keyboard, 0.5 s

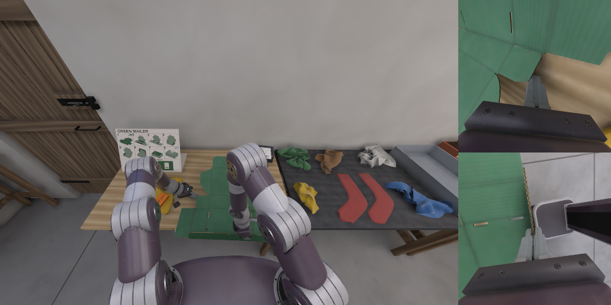R 86 784 253, 22 97 -14, 0 -14 -99, 6. L -196 816 475, 57 81 12, -82 56 12, 0. Base. Camera 847, 0 69 73, 100 0 0

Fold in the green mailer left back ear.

R> a1 f3 w16 k18 j1 x6 L> d34 r37 s47
